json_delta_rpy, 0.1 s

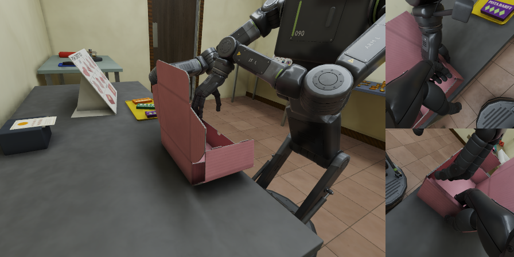R 488 -150 812, 0 0 -100, -12 99 0, 5, tips 15 47 123, 21 68 125, 4 66 124, -13 64 121, -27 67 109. L 376 -122 893, -23 6 -97, -94 25 24, 61, tips 15 -9 125, 21 -84 125, 4 -85 125, -12 -85 122, -27 -87 109. Base. Camera 767 445 1143, -45 -78 -43, -88 48 5

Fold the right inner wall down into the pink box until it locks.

{"right": {"grip": 0.00}}
